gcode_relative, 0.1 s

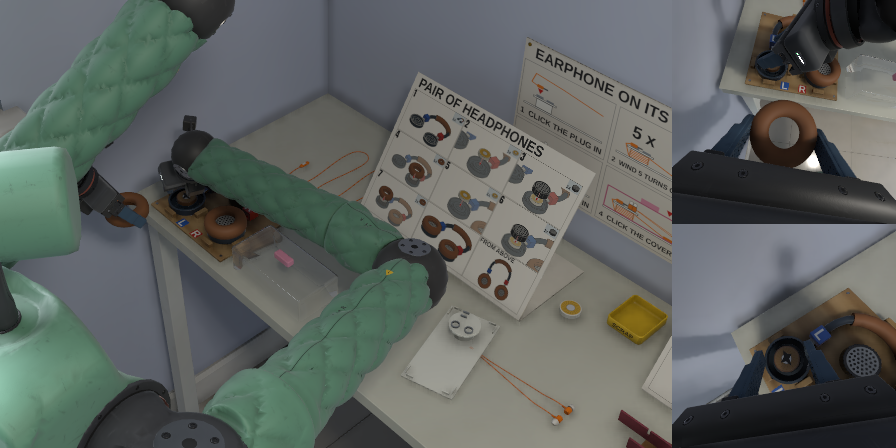R 737 405 62, 32 52 -79, 85 -53 0, 54. L 575 398 112, 55 -14 -82, -24 -97 0, 79. Camera -327 -737 1324, 60 44 -67, 59 -81 1

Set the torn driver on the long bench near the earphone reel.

T1 G91 G1 X-0.1 Y-0.1 Z-6.5
T2 G91 G1 X0.0 Y0.0 Z0.0 A0.0 B0.0 C0.0 S70.0
